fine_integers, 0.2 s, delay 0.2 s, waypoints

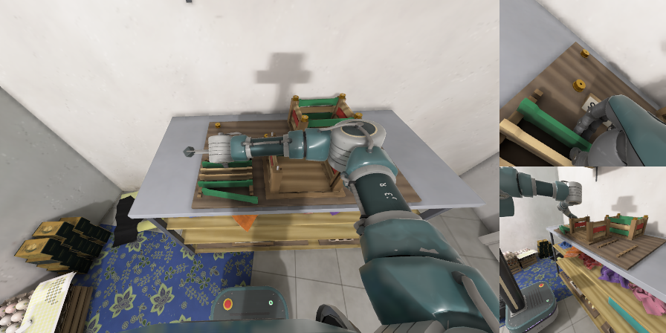R 572 64 843, 5 0 -100, 100 0 5, 15, tips 15 32 124, 23 62 125, 7 62 125, -10 40 66, -22 40 59. Base. Camera 131 -27 1358, 63 0 -78, -2 -100 -2
57205,6445,84332,21983,21995,536,1517,1524,3185,12394,2333,6190,12549,671,6214,12530,-1002,4048,6596,-2185,3955,5933,0,0,0

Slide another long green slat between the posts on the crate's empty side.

57151,6422,84194,21938,21942,422,1521,1533,3164,12405,2336,6143,12550,670,6067,12529,-1004,4056,6550,-2168,3956,5937,-13,7,2
